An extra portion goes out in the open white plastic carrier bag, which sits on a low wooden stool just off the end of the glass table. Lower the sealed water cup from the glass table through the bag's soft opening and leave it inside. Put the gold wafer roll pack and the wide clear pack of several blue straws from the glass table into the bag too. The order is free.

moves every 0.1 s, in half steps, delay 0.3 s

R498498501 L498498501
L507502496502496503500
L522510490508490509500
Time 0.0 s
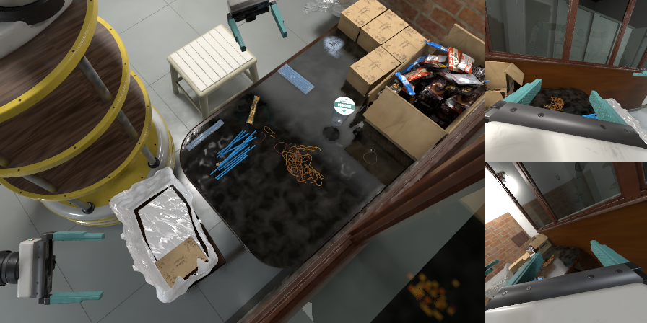C567 R424681264599514505500532405110e325590253 L511680412534508406406507467110e452594473

L536518482513484515500
L546522479515478519496
L551524476518476520500
L552526478519476521500
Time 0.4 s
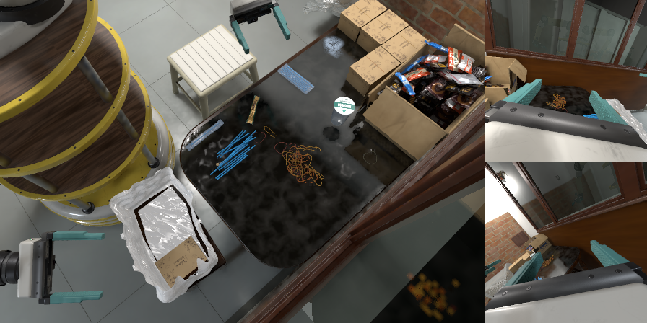C567 R424681264599514505500532405110e325590253 L515682411538514409408503462110e453593472

L552526478519476521500
L550526479519476521497
L550526479519476521500
L548526480519476521500
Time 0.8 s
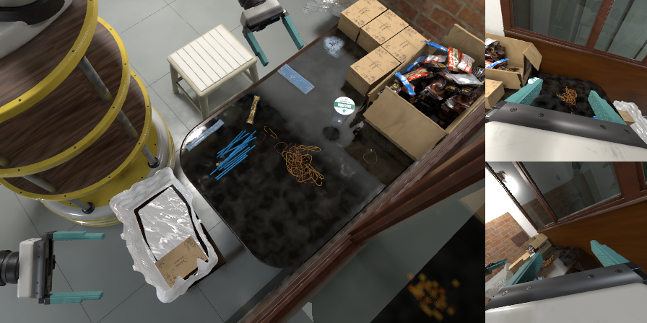C567 R424681264599514505500532405110e325590253 L527688406550532420416495446106e457586468

L548524480519476521500
L548524480519474521496
L547524478519474521500
L547524478517476522500
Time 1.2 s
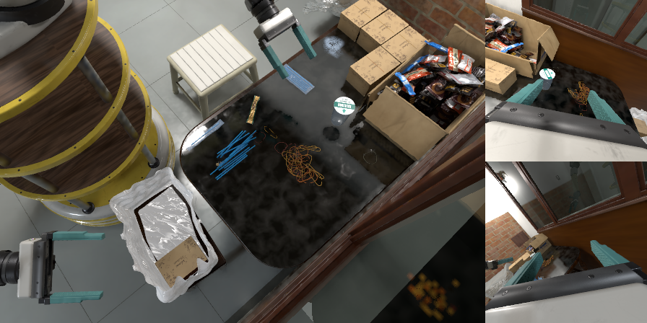C567 R424681264599514505500532405110e325590253 L538695401556551435429490431103e463581461

L547524481517476522500
L548524483519476521497
L548524483519476521500
L547522481519476521500
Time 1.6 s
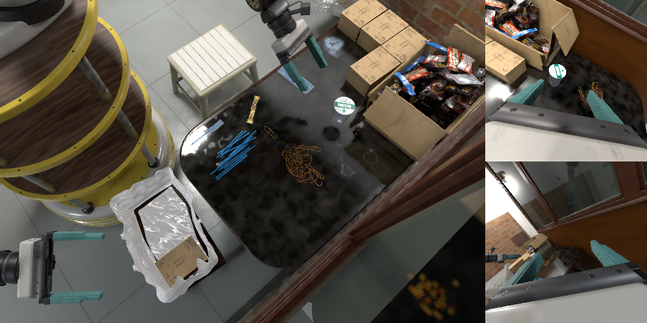C567 R424681264599514505500532405110e324590253 L549701396556569454445489417099e470578450

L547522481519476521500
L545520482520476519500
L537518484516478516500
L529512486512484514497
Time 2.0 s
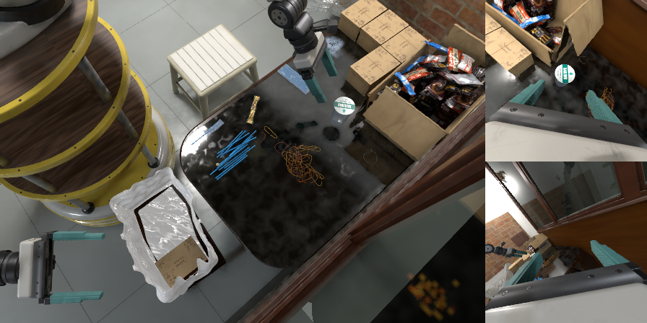C567 R424681264599514505500532405110e324590253 L560707392549583473462493408096e478577430

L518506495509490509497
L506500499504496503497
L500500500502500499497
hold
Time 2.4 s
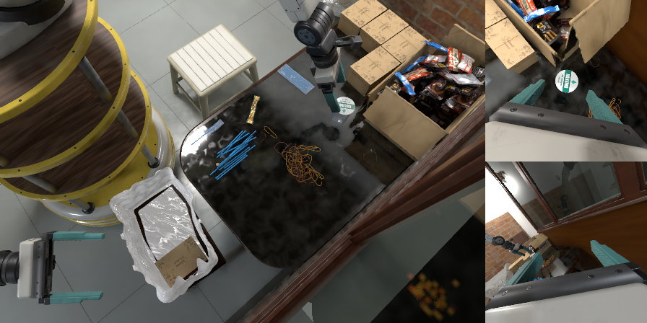C567 R424681264599514505500532405110e324590253 L567711388541591489476499403096e482584414

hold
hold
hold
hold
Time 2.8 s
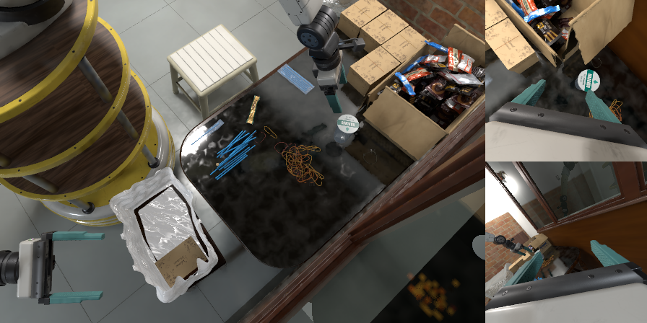C567 R424681264599514505500532405110e324590253 L568711388541591491477500403093e482585411

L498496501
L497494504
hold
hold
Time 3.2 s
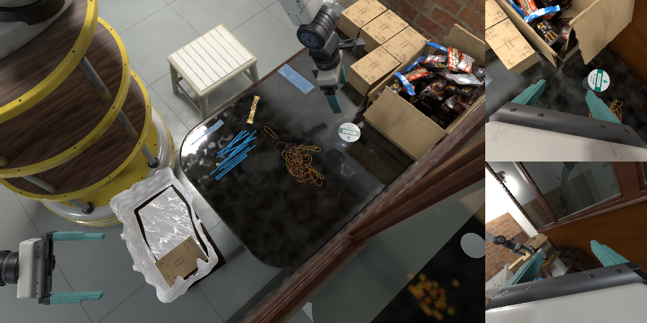C567 R424681264599514505500532405110e324590253 L568711388541591491477500403093e482585411

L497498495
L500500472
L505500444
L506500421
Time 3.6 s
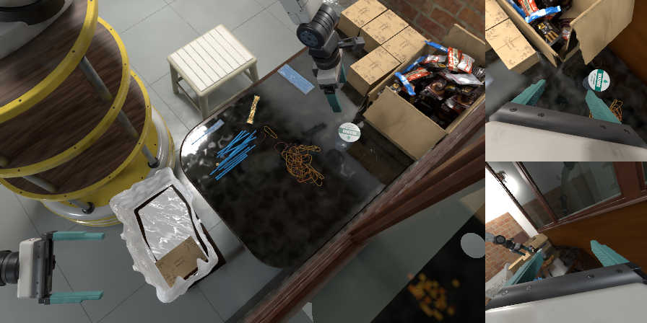C567 R424681264599514505500532405110e324590253 L568711388541591491477500403093e482584411

L509502414
L515516425
L519532444
L522544465
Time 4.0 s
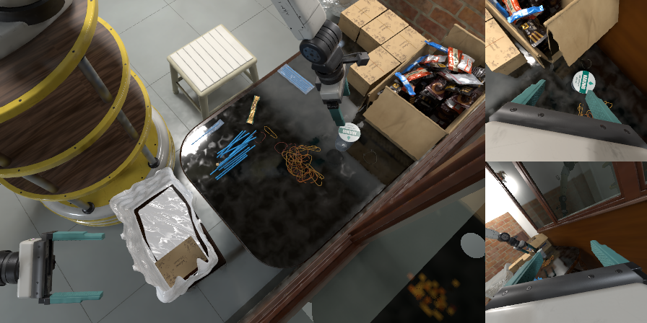C567 R424681264599514505500532405110e324590253 L569711375541591490477500403093e482586403

L524550482499500498480
L520546495
L519536496
L511526499
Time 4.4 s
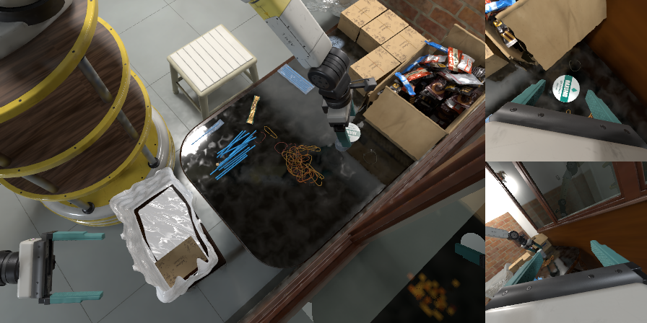C567 R424681264599514505500532405110e324590253 L574719364540591491477500403093e481601394

L500514504
L499498503
hold
hold
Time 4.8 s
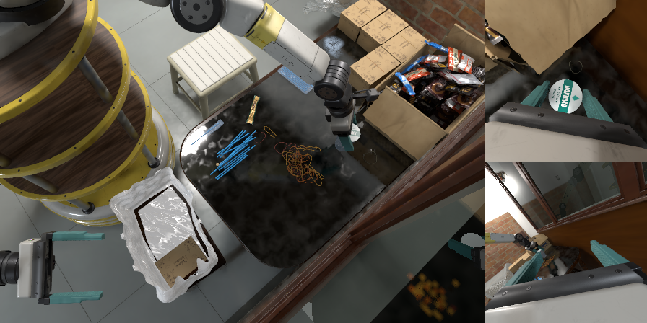C567 R424681264599514505500532405110e324589253 L578728363540591490477500403073e475623389

L497496502500500500500
hold
hold
hold
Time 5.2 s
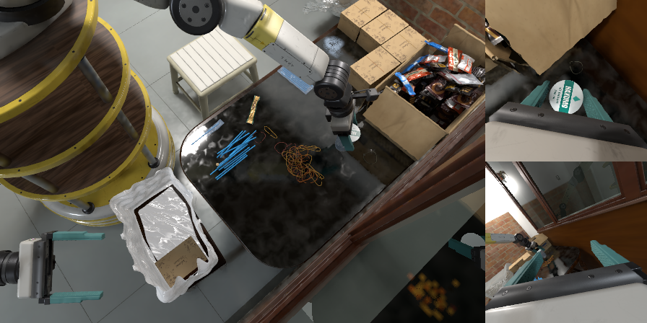C567 R424681264599514505500532405110e324590253 L578727363541591490477500403073e474624388

hold
L496496500500500500497
L496496500500500500496
hold
L495496503500500500497
hold
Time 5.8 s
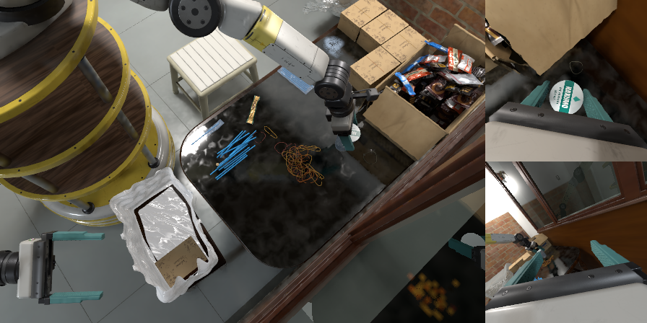C567 R424681264599514505500532405110e324590253 L578727363541591490477500403073e474626387

L497496502500500500497
hold
L496498500500500500497
Le502496503
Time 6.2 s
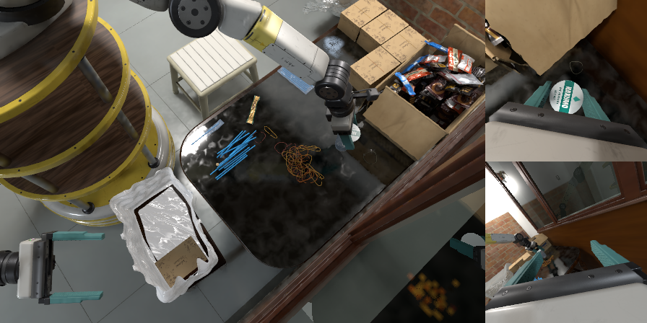C567 R424681264599514505500532405110e324590253 L578727363541591491477500403066e474625387

Le505492504
Le506490506
Le506490506
Le506490506
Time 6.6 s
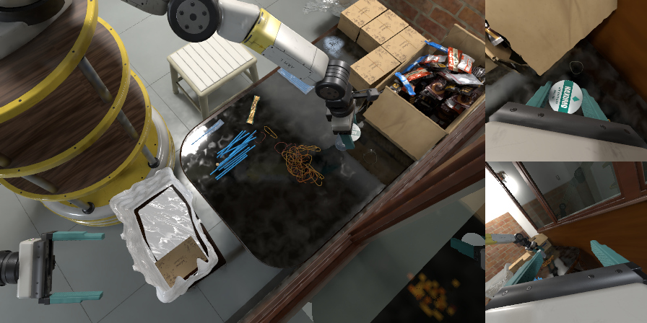C567 R424681264599514505500532405110e324590253 L578727363541591491477500403062e473627386

Le506490506
Le506490506
Le506490506
Le506490506
L496496500
L497484499
L495468498499504498500
L492456502499506498500
L481452499500506500500
L461452480500510500500
L446450473500514500500
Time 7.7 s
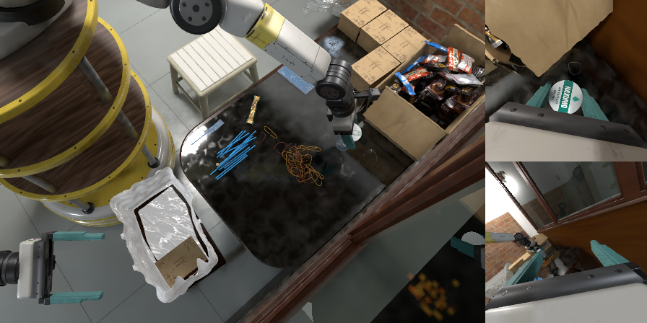C567 R424681264599514505500532405110e324590253 L578725362541591490476500403062e476619390

L428464465498514501500
L409484457498514501500
L401498455501514502500
L400500453501514502500
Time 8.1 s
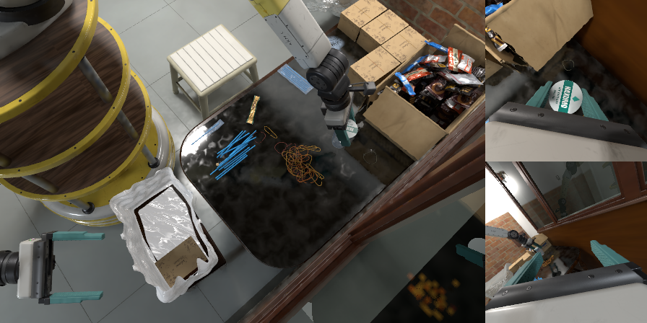C567 R424681264599514505500532405110e324590253 L571715359540591487469501405062e482596395

L400500453501514502500
L401498455501512502500
L403498454500512500500
L404498455500514500500e454480406
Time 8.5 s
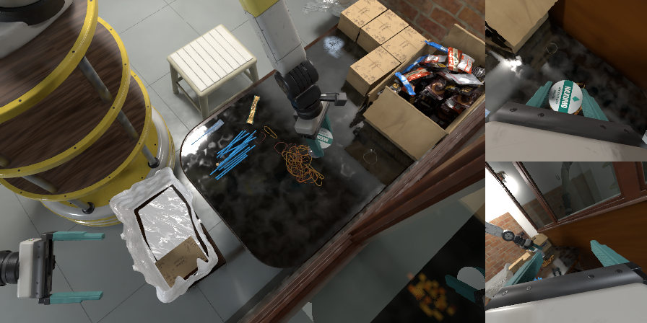C567 R424681264599514505500532405110e324590253 L551714349538591482459500409062e480578382

L404500455501514502500e454486418
L404500455503512501500e451490420
L403500454502512499500
L404500455500514500500
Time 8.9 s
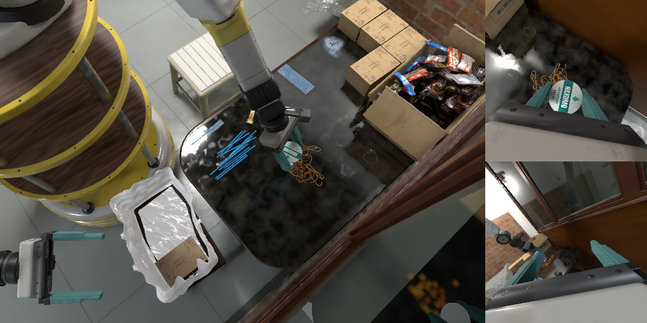C567 R424681264599514505500532405110e324590253 L529714339536591478450500414062e470570359

L404500455500514500500
L404500455500512500500e427504424
L404500455501512502500e417508422
L404500455501514502500e411510426
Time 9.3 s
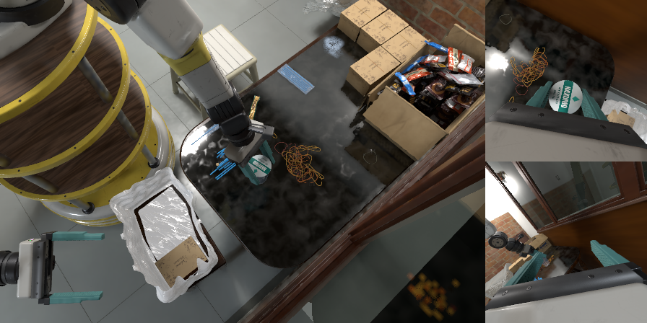C567 R424681264599514505500532405110e324590253 L508714328534591475441500419062e458568341

L404500455500514500500e407512433
L404500455500514500500e402514440
L404500455500514500500e399514447
L404502455500512500500e393518452
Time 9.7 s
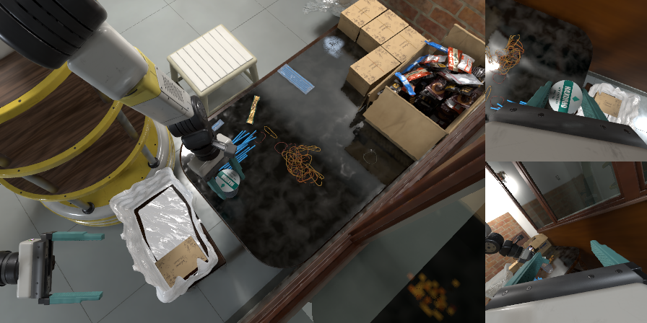C567 R424681264599514505500532405110e324590253 L487714318531591472433500426062e440569324

L407510456500514500500e386530456
L409524457500516500500e396538466
L418544464500516500500e423550477
L429562467498518501500e444566486
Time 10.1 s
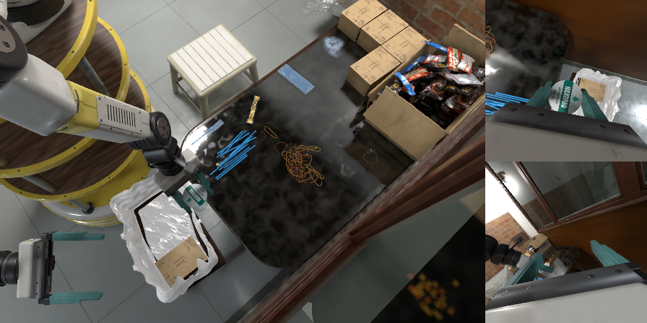C567 R424681264599514505500532405110e324590253 L465715307528591469426500433062e417572311

L448576477498518501500
L464586486500516500500
L480576493500512500500
L493556499500508500500
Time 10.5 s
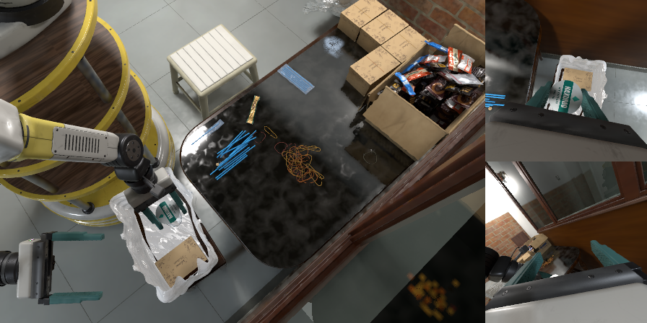C567 R424681264599514505500532405110e324590253 L447724298524591466418500443062e397583305

L499530503
L499510503
L500498500
hold
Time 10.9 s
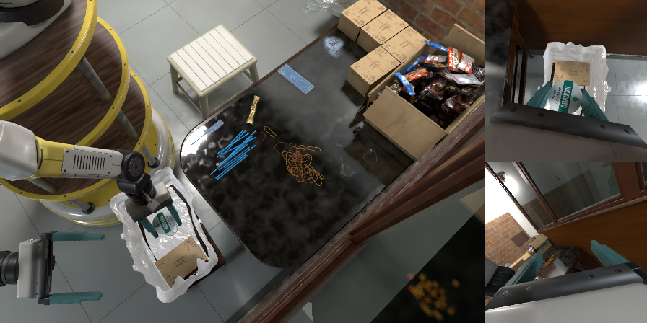C567 R424681264599514505500532405110e324590253 L442741295521591464413500451062e395599305

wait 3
L501498502
L503498501
hold
hold
L499522503500504500500
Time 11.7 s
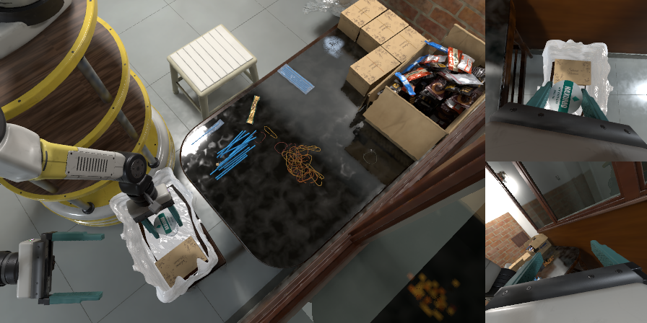C567 R424681264599514505500532405110e324590253 L442743295520591464413500452062e395601305

L499548503500508500500
L498568505500510500500
L498576505498510501500
L498574505498510501500
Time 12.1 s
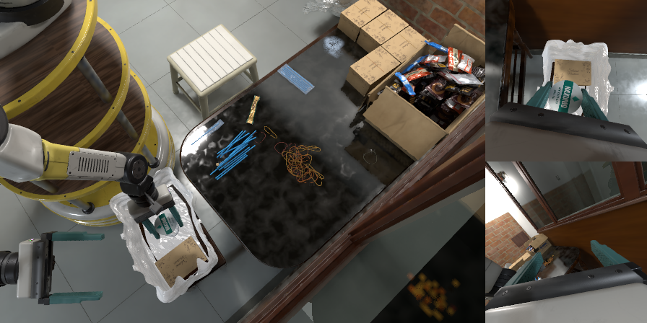C567 R424681264599514505500532405110e324590253 L443745295520591464412500453062e396603306

L500564504500510500500e507568524
L499548503
L499536503500502500500
L499530503
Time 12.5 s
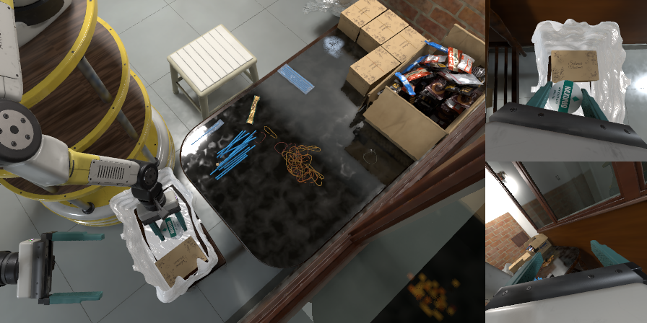C567 R424681264599514505500532405110e324590253 L442761296517591462408500460062e399619310

L501524502
L500512500
hold
hold
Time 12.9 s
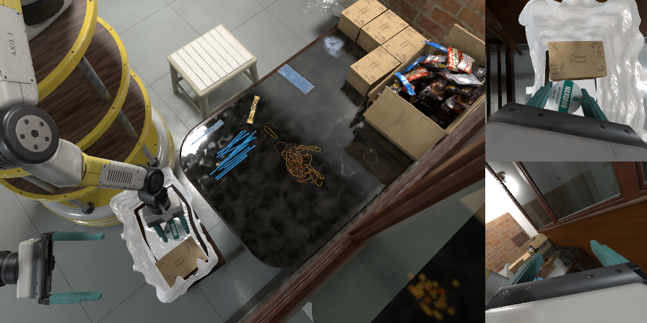C567 R424681264599514505500532405110e324590253 L442771296516591462407500462062e399628314

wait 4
L498500501500500500515
hold
hold
hold
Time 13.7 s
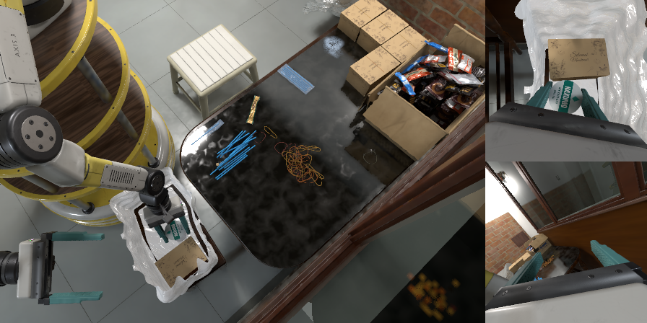C567 R424681264599514505500532405110e324590253 L442773296516591462407500462062e400629314

L501500502
hold
hold
hold
L500470500500504500500
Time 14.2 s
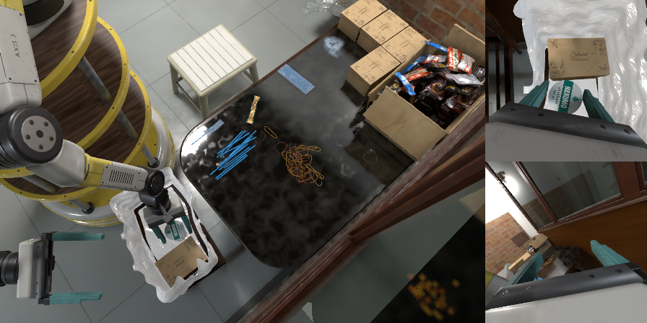C567 R424681264599514505500532405110e324590253 L442773296516591462407500462077e399630315

L500440500500508500500
L499416503500510500500
L501402506503510501496e495416471
L507398512503512501500
L513402523503514501492
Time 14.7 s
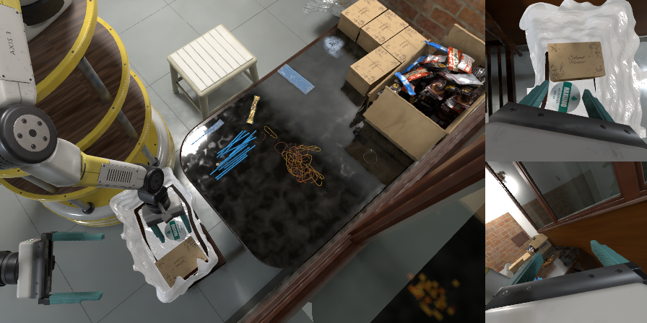C567 R424681264599514505500532405110e324590253 L442767296515591461406500465077e399624312

L522410538503514501500
L532418553503516501488
L543436568503516501500e539466504
L549454578503514501500e546488509
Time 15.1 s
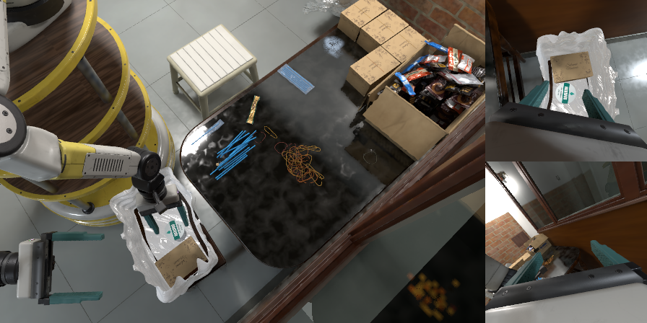C567 R424681264599514505500532405110e324590253 L444745299511592462403501474077e399605307

L551470584503514501500e556504514
L556484588503514501495e564518519
L557494589503512501500e567530525
L555500590503512501500e569534528
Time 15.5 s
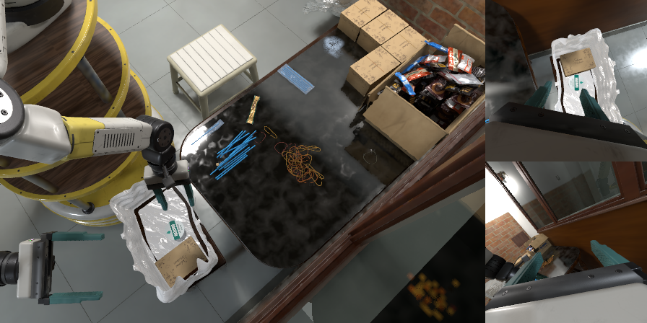C567 R424681264599514505500532405110e324590253 L452730313507593463401501485065e407596307

L555502590502512499500e569536533
L554502589502510499495e567536538
L556502588503510501500e566534541
L557502589503512501500e565536546
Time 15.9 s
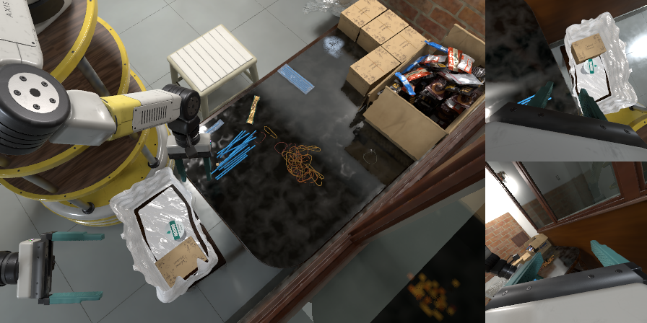C567 R424681264599514505500532405110e324590253 L464728332503593464400501495060e421602312

L556500588502512499500e565534551
L554500589502510499495e563532554
L554502589502510499500
L554502589503510501497e576506570
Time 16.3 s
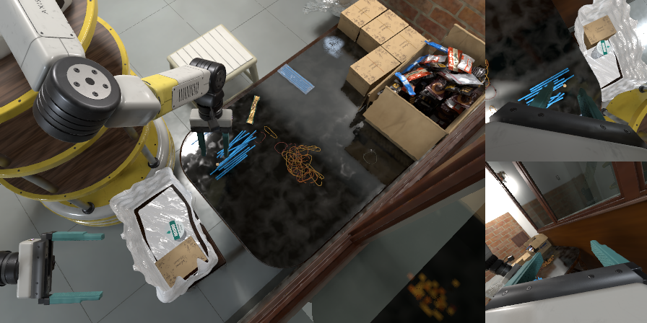C567 R424681264599514505500532405110e324590253 L477729352499594466400501504055e436609322

L554500589503512501500
L557500589502512499500
L553502587502510499500e549522571
L550500582502510499497e540524567
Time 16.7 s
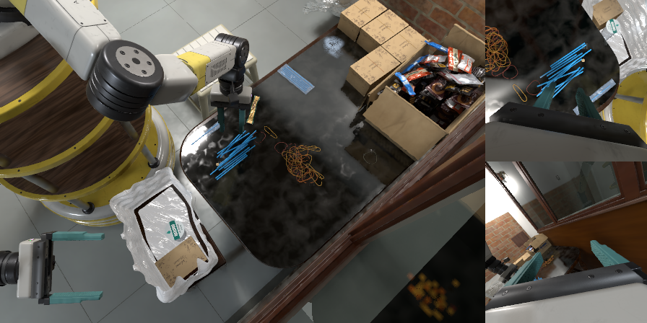C567 R424681264599514505500532405110e324590253 L489730372496594467401500512047e451614336

L542500566502508499500e529518555
L529500548502506499500e521512541
L514500524
L504498507
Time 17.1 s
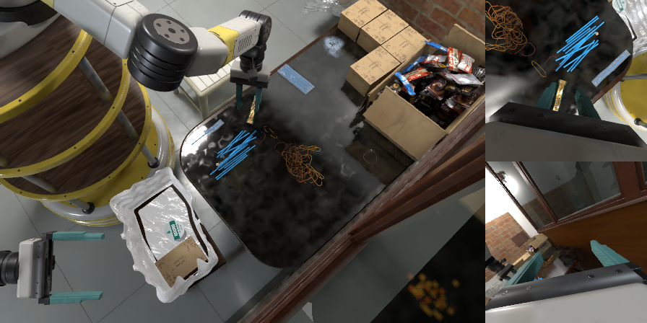C567 R424681264599514505500532405110e324590253 L501730391493595469402500521044e463618352

hold
hold
hold
hold
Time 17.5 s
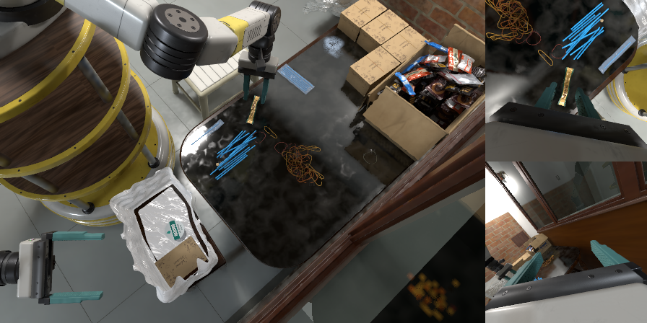C567 R424681264599514505500532405110e324590253 L505730398493595470403500524044e466619358

hold
L497500499
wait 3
L495516487500500500484e499498498
L490534474500502500500e501496497
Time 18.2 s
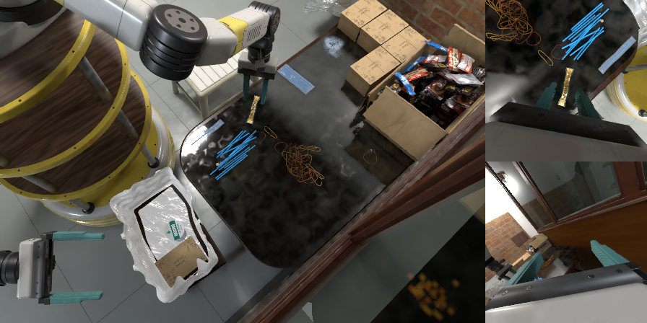C567 R424681264599514505500532405110e324590253 L505730397493595470403500524044e466619358

L489538472
L492536477
L493536483e498510505
L496532489e507500512
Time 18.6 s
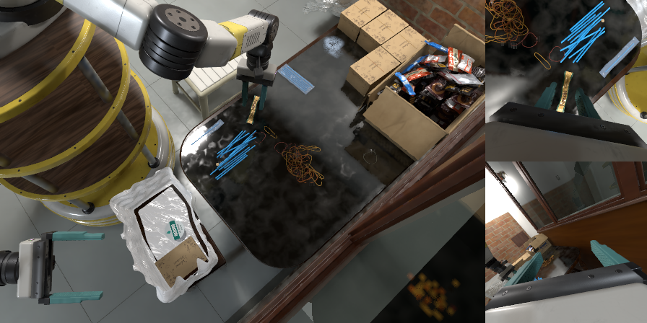C567 R424681264599514505500532405110e324590253 L503735394492595470403500524041e466619358

L499516494e506498510
L499502498
hold
hold
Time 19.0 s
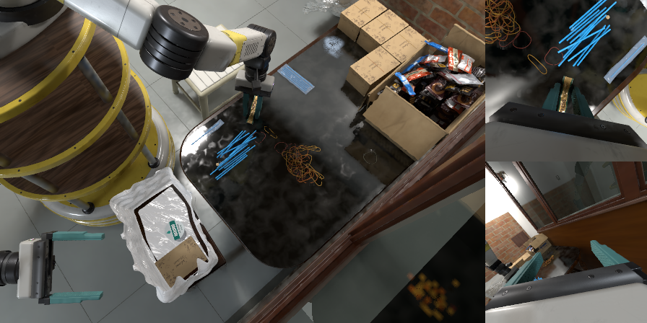C567 R424681264599514505500532405110e324590253 L502743390492595470403500524028e466620359

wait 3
L499500503
hold
hold
L500498500
hold
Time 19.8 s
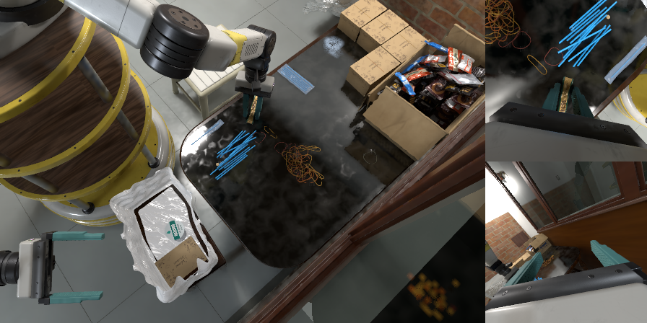C567 R424681264599514505500532405110e324590253 L502743390492595470403500524028e466620359

L500498500500500500497
L498498501500500500496
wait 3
L500500500500500500497
hold
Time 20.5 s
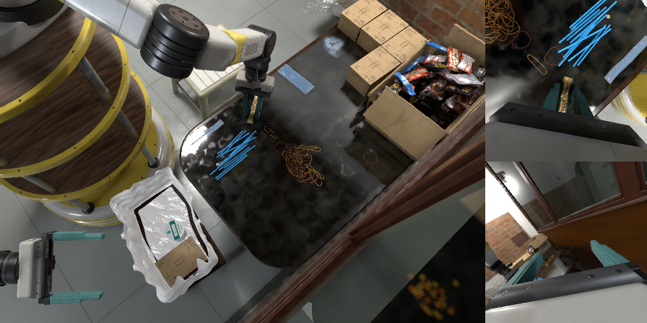C567 R424681264599514505500532405110e324590253 L502743390492595470403500524028e466620359

L498498501500500500497
hold
L498498501500500500497
hold
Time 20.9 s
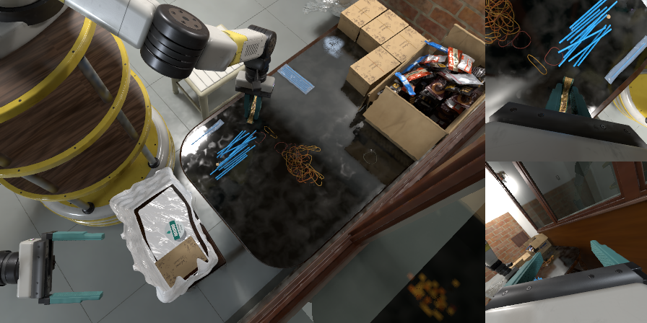C567 R424681264599514505500532405110e324590253 L502743390492595470403500524019e466620359

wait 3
L499470498499496498500
L493442492499490498500
L473436472500484500500e487446448
L451444450501482502500e471448432
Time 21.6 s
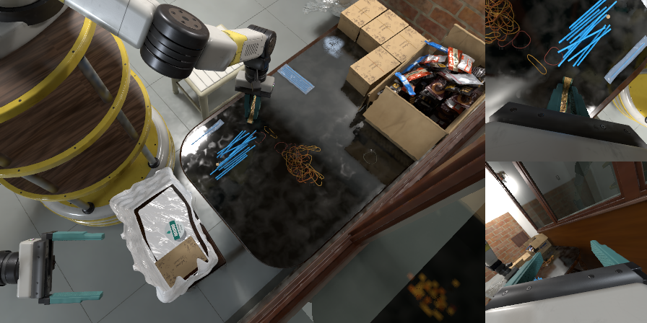C567 R424681264599514505500532405110e324590253 L502743390492595470403500524018e466620359

L436466435500482500500e462456428
L429488427498484501500e455470431
L427500427499484503500e449478434
L426502425500484500500e446478436
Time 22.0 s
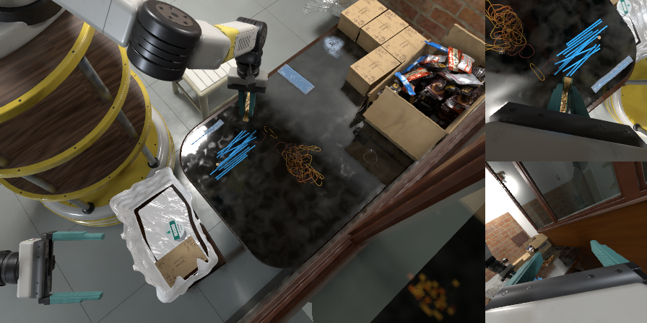C567 R424681264599514505500532405110e324590253 L497730384496595470401500514018e464608348

L426502425500484500500e443476440
L428500426499484503500e441476444
L428500426498486501500
L426502425500486500500
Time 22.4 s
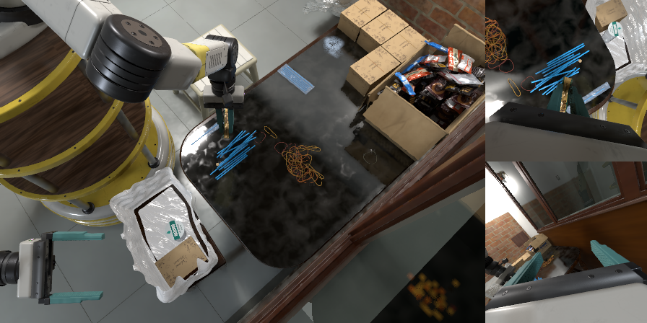C567 R424681264599514505500532405110e324590253 L481729367500595469400501501018e453602333

L426502425500484500500
L428500426500484500500e429476455
L427500427500484500500e424478458
L427504427498484501500e425478464
